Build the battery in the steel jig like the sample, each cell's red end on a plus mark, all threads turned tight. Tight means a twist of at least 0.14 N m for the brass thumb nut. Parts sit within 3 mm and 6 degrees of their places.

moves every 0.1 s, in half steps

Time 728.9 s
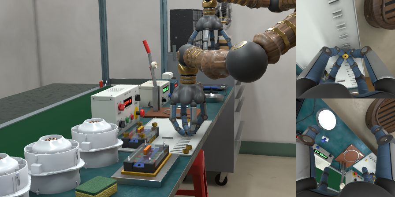C512 R573548744500600500468500405196t500390679i609500679m500609679r391500679e668489785 L533611616500600500598500522020t500518676i518500677m500478679r482499676e564538516

Li492500496
Lt500498499
hold
hold
L506486499
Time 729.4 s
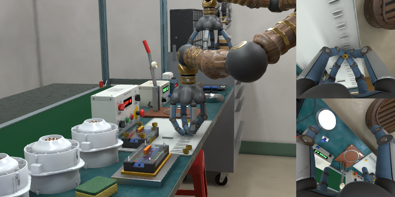C512 R573548744500600500468500405196t500390679i609500679m500609679r391500679e668489785 L533611616499600500598500522019t500517675i518500676m500478678r483499676e564538516

L506472499i491500495
L500454496500490500500i491499495m500506497e490480501
L495444492500482500500m500504498r508500496e489478498
L495452490498480499500e492484497
L496466488501484498500
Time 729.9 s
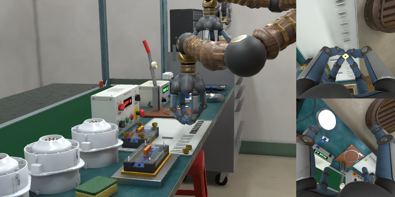C512 R573548744500600500468500405196t500390679i609500679m500609679r391500679e668489785 L533600615500600500595500532016t500518676i518501676m500482676r483500676e562533515

L498482492500492500500r508501496
hold
hold
hold
L496486491500492500500t500497498
